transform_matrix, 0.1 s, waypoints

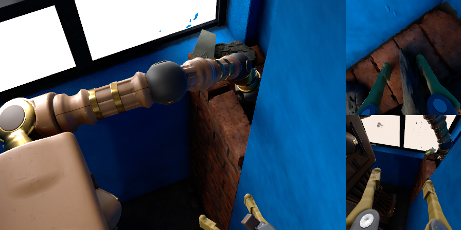R 385 -80 307, -17 89 -42, 98 11 -18, 100. L 673 245 77, 44 -16 -88, -35 -94 0, 60. Camera 183 -370 1366, 15 46 -88, 93 -37 -3
right matrix: 0.118 0.978 -0.175 0.385 0.445 0.105 0.890 -0.080 0.888 -0.183 -0.422 0.307; gripper: 0.100
left matrix: 0.829 -0.345 0.440 0.673 -0.307 -0.939 -0.159 0.245 0.468 -0.004 -0.884 0.077; gripper: 0.060

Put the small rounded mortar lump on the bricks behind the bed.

right matrix: 0.117 0.978 -0.174 0.386 0.444 0.105 0.890 -0.080 0.888 -0.182 -0.422 0.307
left matrix: 0.833 -0.345 0.433 0.672 -0.305 -0.939 -0.160 0.246 0.462 0.001 -0.887 0.081; gripper: 0.065
